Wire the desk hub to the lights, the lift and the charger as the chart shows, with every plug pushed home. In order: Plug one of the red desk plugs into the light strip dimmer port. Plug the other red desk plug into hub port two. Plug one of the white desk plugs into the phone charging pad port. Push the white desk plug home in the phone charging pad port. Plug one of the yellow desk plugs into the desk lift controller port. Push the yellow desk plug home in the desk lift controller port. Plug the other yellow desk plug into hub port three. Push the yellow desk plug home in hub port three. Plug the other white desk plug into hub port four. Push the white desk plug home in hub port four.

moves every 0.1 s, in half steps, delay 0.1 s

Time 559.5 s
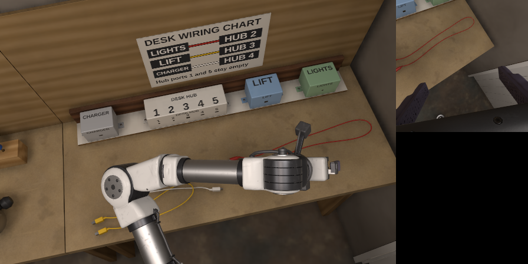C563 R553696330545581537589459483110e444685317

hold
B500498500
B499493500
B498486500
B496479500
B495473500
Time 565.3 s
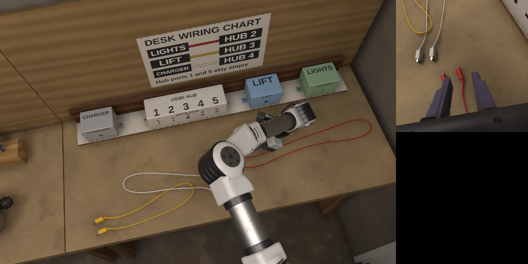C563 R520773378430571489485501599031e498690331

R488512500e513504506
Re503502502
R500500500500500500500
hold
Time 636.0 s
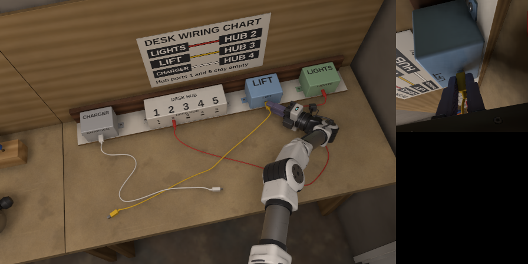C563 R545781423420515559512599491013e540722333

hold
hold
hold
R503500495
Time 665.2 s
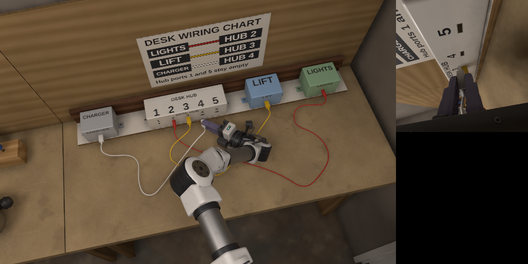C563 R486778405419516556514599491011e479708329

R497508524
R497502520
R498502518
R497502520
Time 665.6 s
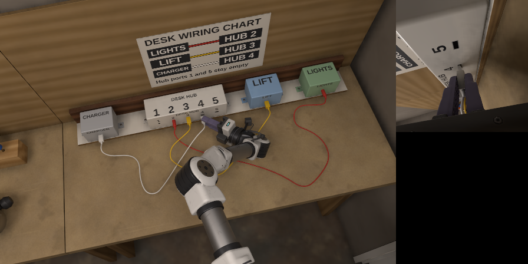C563 R486780410419516556513599491011e482711330

R495502523
hold
R494502520
hold
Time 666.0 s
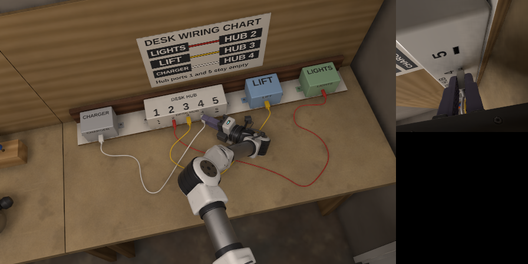C563 R486780411418515555512599490011e484712330

hold
hold
R496500518
R494500520
R493500522
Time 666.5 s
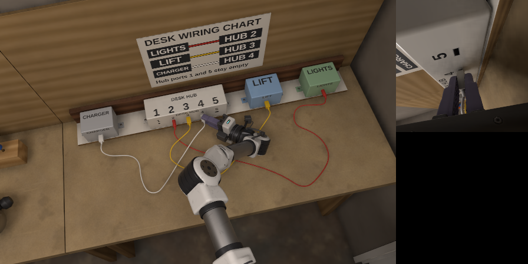C563 R485781412418515555512599490011e484712330

hold
R497500512
R497500505501504498515
R498500503501504498509
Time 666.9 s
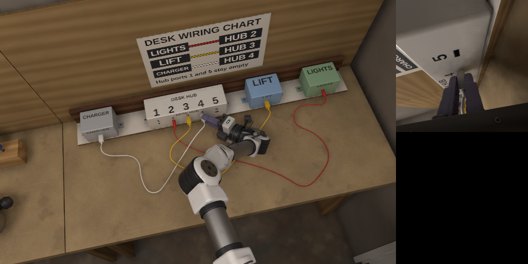C563 R485781412418515555512599490011e484712330

hold
hold
R500500496
R504502472
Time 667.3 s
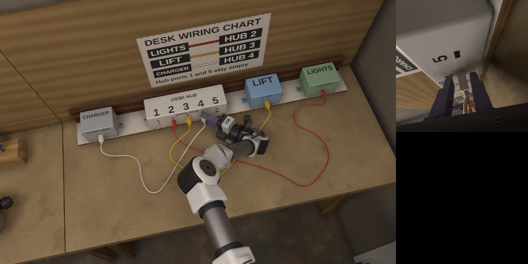C563 R485781413419516556513599491023e484712330

R506504452
R505504458
hold
R499502497
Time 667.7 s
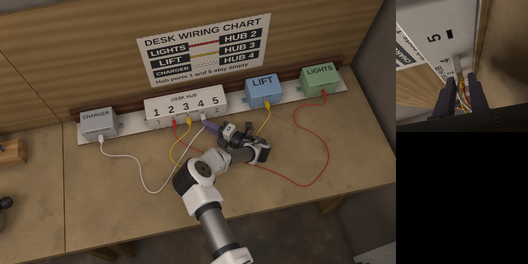C563 R486781405419516557513599491020e481711329

R500502500500500500490
hold
hold
hold
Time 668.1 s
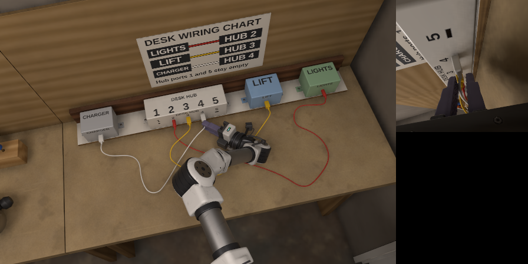C563 R486781405419516557513599491010e481711329

R499500502
R498500511
R494500520
R495500523
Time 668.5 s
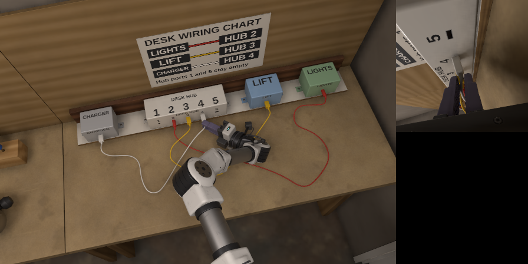C563 R486781406419516557513599491010e481711329

R495500523
R495502523
hold
hold
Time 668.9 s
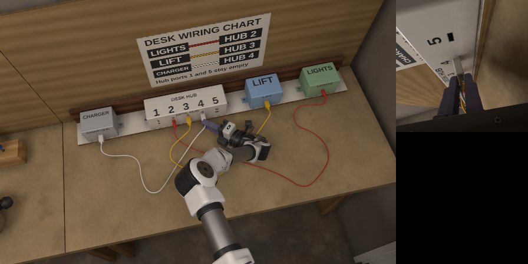C563 R486781407418516555513599491010e482712329

R497502512498504499521
R499502502
R499502502
R499502502
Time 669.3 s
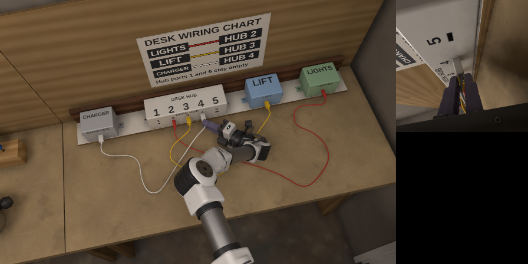C563 R486781407418516556513599490010e482711329

hold
hold
hold
hold
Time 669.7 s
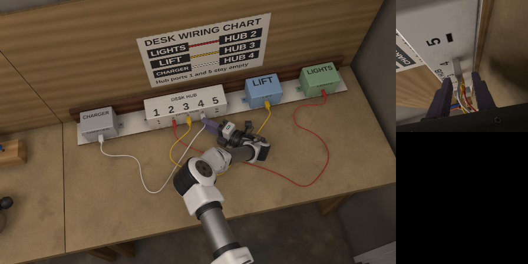C563 R486781407419516556513599490031e481711329

hold
R523500500
R544496501
R555482499
R543464496501500498500
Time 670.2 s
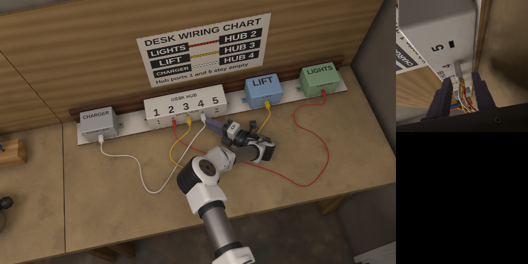C563 R491781407419516556513599490031e483711330

R528460489504500490500e499464502
R512464481506498483500
R507460469508496472500
R509450456510496466500e454436476
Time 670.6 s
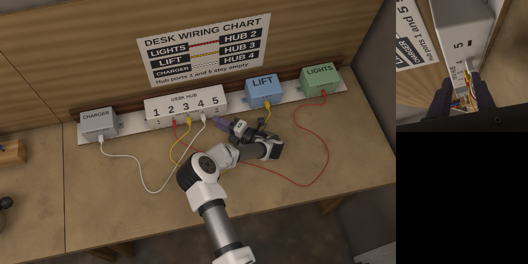C563 R496773404420521557521598493031e484706331

R514448440510498461500e460412473
R517452428510498461500e453424466
R520460418510496461500e447448460
R521468417510496461500e442466457
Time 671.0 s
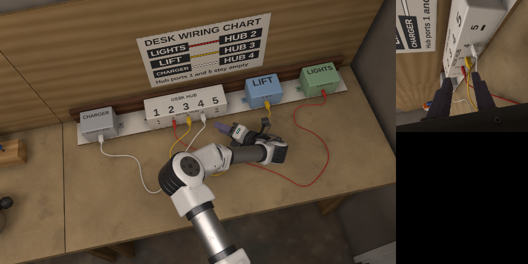C563 R499763392427538557546589499031e475692325

R521472421510496461500e454456457
R518472429510496461500e457456456
R514472452507498467500e464466459
R507474474505498473500
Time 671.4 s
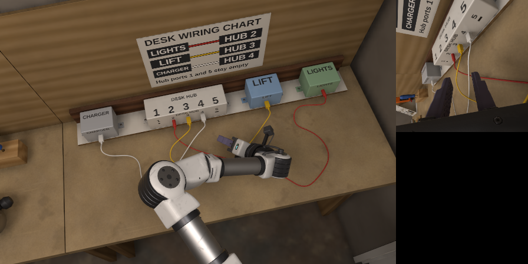C563 R503757377438552559567574506031e465683316

R502484489503498483500
hold
hold
hold
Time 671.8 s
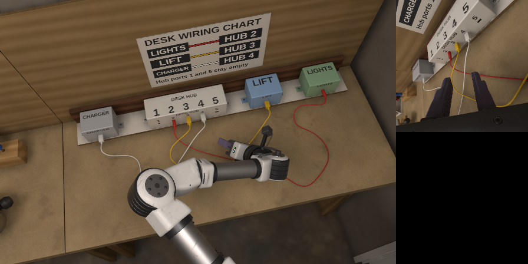C563 R503754374443557560574566508031e459681311

hold
hold
hold
hold
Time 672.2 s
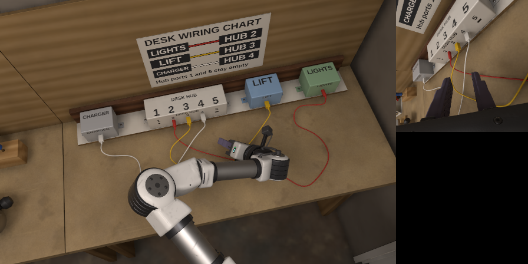C563 R503754374443557559574566508031e460681311

hold
hold
hold
hold
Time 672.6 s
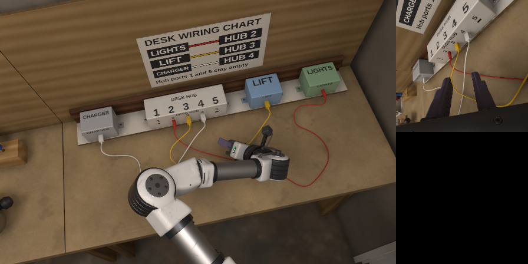C563 R503754374443557559574566508031e460681311

done
